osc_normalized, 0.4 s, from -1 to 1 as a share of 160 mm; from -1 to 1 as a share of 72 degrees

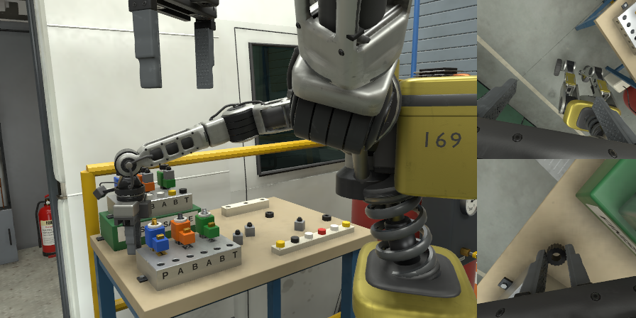R 565 -60 32, 0 0 -100, 33 -95 0, 26. L 225 257 412, 0 0 -100, 0 -100 0, 110. Base. Camera 0 643 391, 37 -91 -17, -93 -37 -2

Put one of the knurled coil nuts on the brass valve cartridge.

[-0.105, 0.031, 0.513, 0.002, -0.005, 0.569, 1.00, 0.000, 0.000, 0.000, 0.000, 0.000, 0.000, -1.00, 0.000, 0.000, 0.000]
